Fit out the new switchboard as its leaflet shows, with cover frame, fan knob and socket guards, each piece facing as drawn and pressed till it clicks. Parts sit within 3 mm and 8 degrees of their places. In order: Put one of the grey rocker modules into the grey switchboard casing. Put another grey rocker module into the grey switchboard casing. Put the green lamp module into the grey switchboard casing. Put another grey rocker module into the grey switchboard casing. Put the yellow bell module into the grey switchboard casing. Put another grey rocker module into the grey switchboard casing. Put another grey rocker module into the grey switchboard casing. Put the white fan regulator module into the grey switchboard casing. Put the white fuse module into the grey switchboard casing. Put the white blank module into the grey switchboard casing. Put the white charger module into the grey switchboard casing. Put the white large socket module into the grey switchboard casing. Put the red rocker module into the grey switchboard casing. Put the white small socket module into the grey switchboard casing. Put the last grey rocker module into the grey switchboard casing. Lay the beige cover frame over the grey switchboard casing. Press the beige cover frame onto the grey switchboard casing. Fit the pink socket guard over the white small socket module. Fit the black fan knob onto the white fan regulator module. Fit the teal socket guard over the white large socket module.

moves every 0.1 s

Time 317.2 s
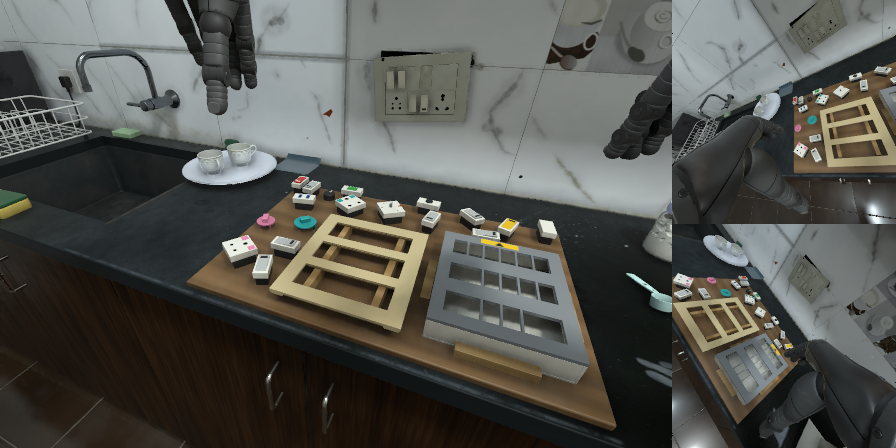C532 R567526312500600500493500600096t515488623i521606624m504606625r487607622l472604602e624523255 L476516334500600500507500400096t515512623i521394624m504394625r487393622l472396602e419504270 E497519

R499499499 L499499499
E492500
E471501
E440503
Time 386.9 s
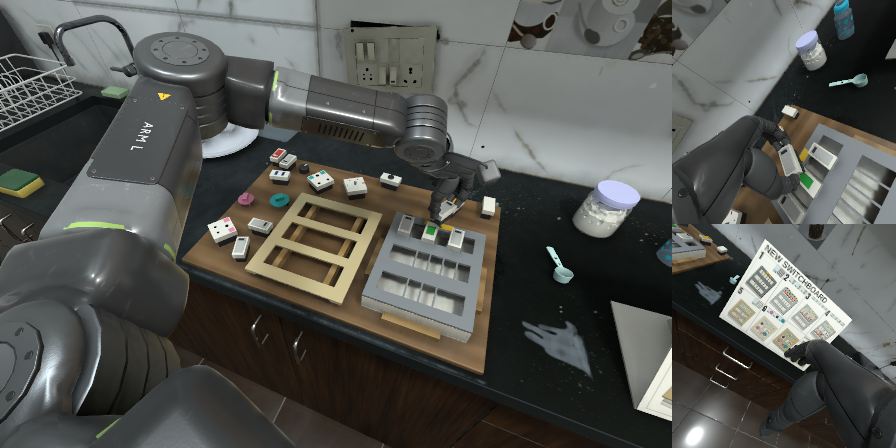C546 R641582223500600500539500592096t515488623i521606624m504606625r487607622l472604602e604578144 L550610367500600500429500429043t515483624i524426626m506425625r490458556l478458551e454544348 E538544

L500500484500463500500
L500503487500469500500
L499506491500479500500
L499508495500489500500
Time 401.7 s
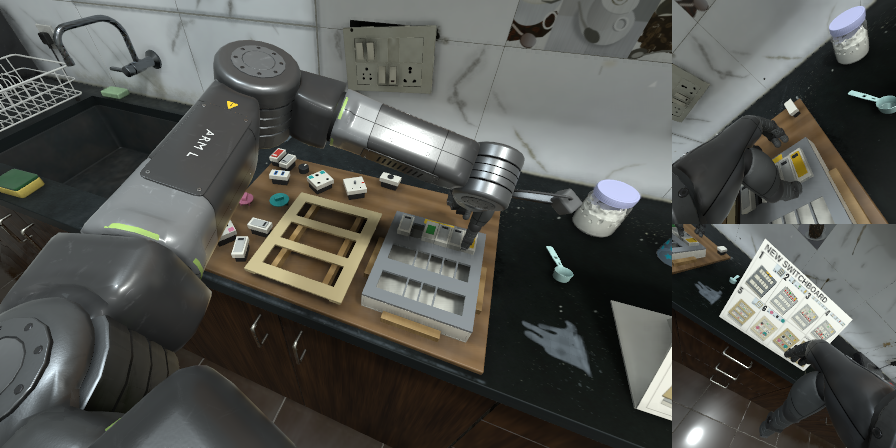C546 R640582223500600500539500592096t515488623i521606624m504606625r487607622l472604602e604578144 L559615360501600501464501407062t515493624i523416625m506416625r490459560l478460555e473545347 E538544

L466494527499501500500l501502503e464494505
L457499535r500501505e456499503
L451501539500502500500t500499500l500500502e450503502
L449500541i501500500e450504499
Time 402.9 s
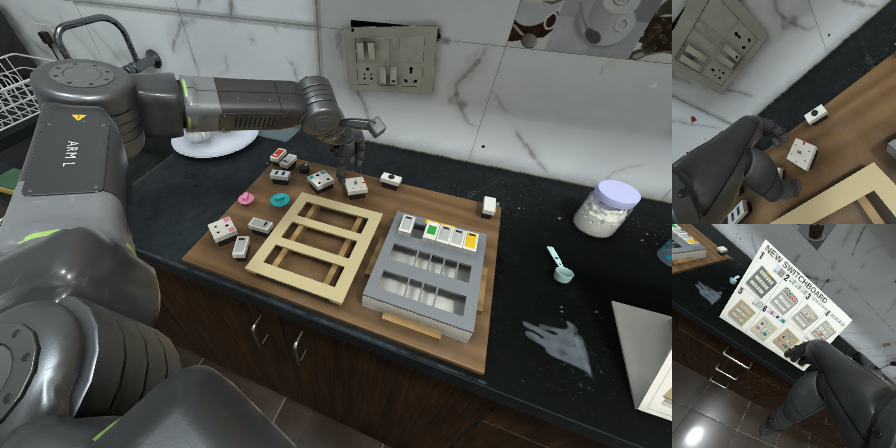C546 R641582223500600500539500592096t515488623i521606624m504606625r487607622l472604602e604578144 L501614405500600500459500409060t515491624i524416626m506416625r490460566l478461559e426548341 E538544

L450499542500502500500
L449500541
L450500541
L453502539500501501500
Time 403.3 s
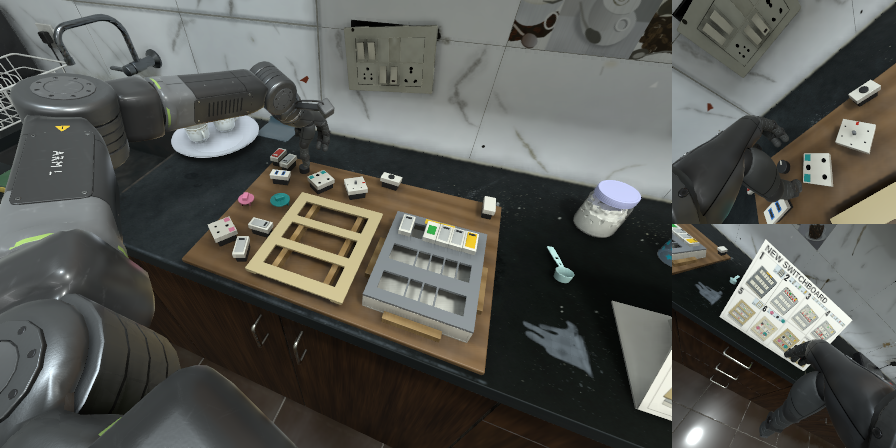C546 R641581223500600500539500592096t515488623i521606624m504606625r487607622l472604602e604578144 L481613421501600500458500409060t515491624i524416626m506416625r490460566l478461559e421551339 E538544

L457506535
L466512528501501500500e509507505
L476517520501501500500
L486516512
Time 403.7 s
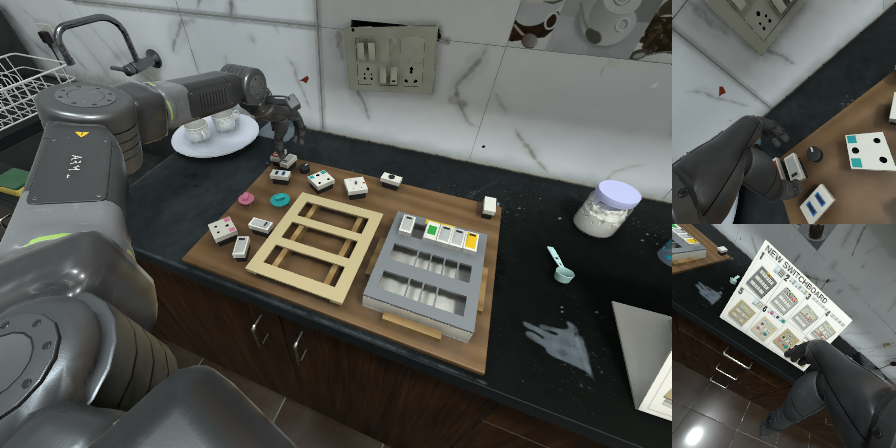C546 R641581223500600500539500592096t515488623i521606624m504606625r487607622l472604602e604578144 L466618433501600500456500410060t515491624i524416626m506416625r490460566l478461559e425555341 E538544

L494512505
hold
L500501500
hold
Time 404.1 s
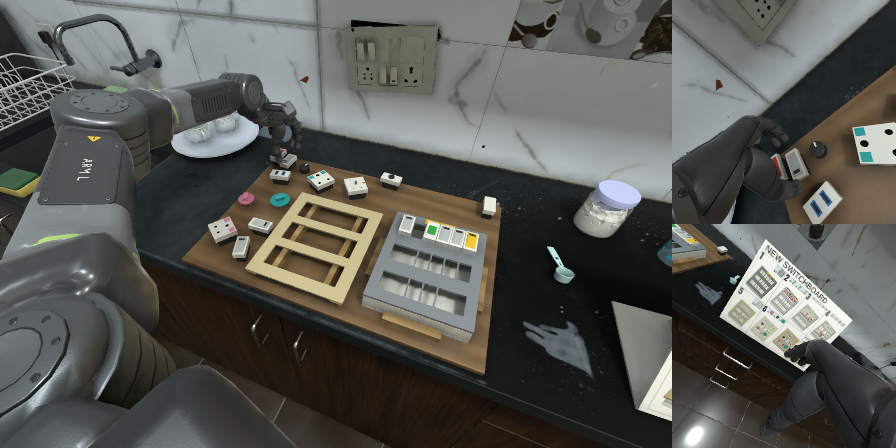C546 R641582223500600500539500592096t515488623i521606624m504606625r487607622l472604602e604578144 L464621434500600500456500410060t515491624i524416625m506416625r490460566l478461559e426556342 E538544

hold
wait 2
L502500500
hold
hold
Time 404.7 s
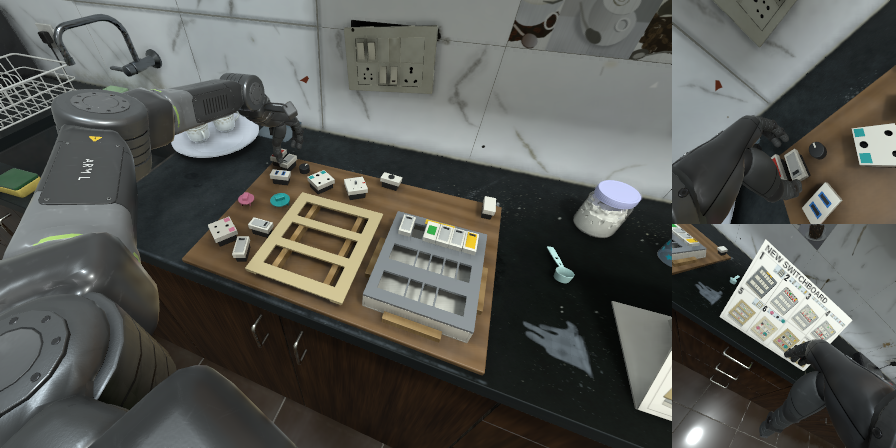C546 R641582223500600500539500592096t515488623i521606624m504606625r487607622l472604602e604578144 L464622434500600500456500410060t515491624i524416625m506416625r490460566l478461559e426556342 E538544

hold
L499499499
L499499498
L498501498
L499504499
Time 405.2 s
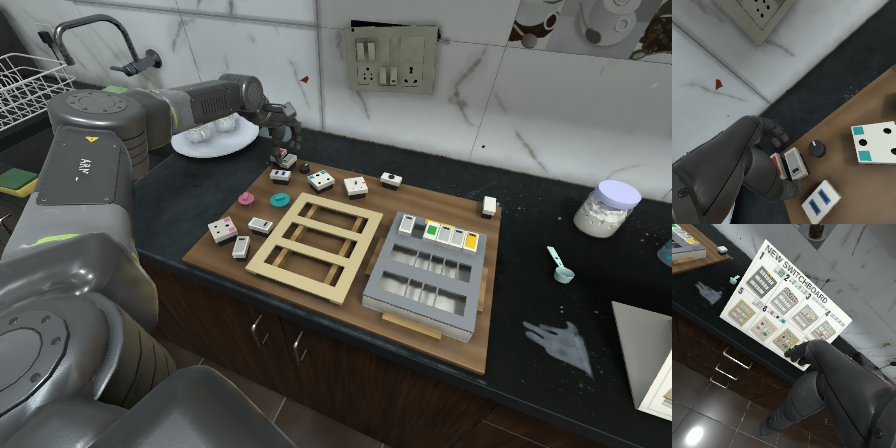C546 R641582223500600500539500592096t515488623i521606624m504606625r487607622l472604602e604578144 L464622433500600500456500410060t515491624i524416625m506416625r490460566l478461559e425556342 E538544

L499508499
L500510499
L500509500500499500500
L501506500
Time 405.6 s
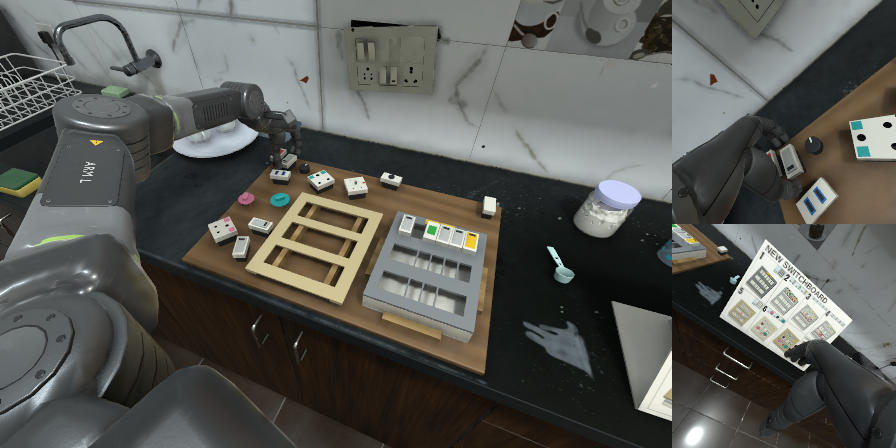C546 R641582223500600500539500592096t515488623i521606624m504606625r487607622l472604602e604578144 L464626433500600500457500410060t515491624i524416626m506416625r490460566l478461559e425558342 E538544

hold
L500500500
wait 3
Lt500495500i500505500m500505500
hold
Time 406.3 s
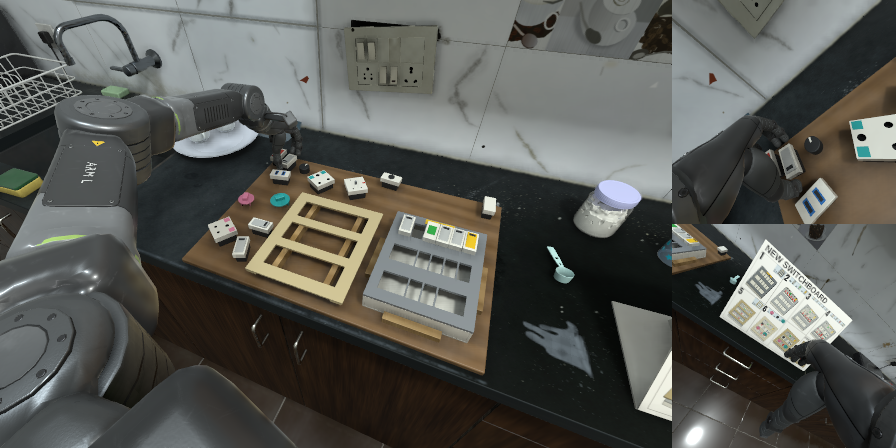C546 R641582223500600500539500592096t515488623i521606624m504606625r487607622l472604602e604578144 L464626433500600500457500410059t515490624i524417626m506417625r490460566l478461559e426558342 E538544

L500500500t500495500i500505500m500505500
Lt500496500i500505500m500505500
Lt500496500i500505500m500505500
Lt500496500i500505500m500505500
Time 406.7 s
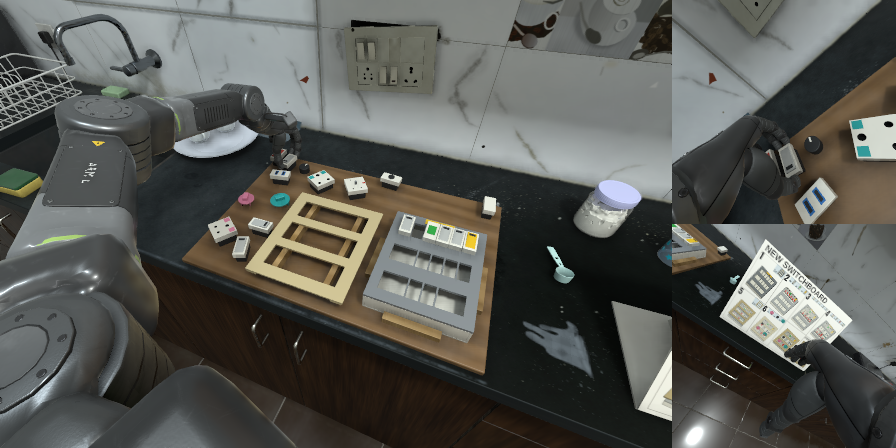C546 R641582223500600500539500592096t515488623i521606624m504606625r487607622l472604602e604578144 L463626433500600500457500410047t515485624i524423626m506423625r490460566l478461559e426558342 E538544

Lt500501500i500502500m501500500
Lt500492499i499504499m500503499r500500499
Lt501482497i499508498m500507498r500500497l501500498
Lt502475495i499511498m500510497
